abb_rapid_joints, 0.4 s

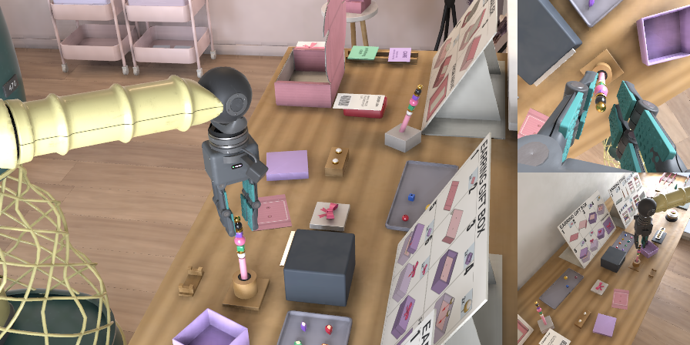R joints 112 54 64 100 101 81 101, 763 -331 182, 0 -1 -100, -85 -52 0, 27. Torso joints 604. Camera 1055 -1343 945, -20 82 -54, 98 19 -8
MoveAbsJ [112.3,53.6,64.3,99.6,101.4,80.9,100.7], vmax, fine, tool0;
g_MoveTo 26.7;
Set_torso [604.1];

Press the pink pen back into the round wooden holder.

MoveAbsJ [112.6,53.8,65.2,99.7,101.6,82.1,100.7], vmax, fine, tool0;
g_MoveTo 28.5;
Set_torso [602.9];
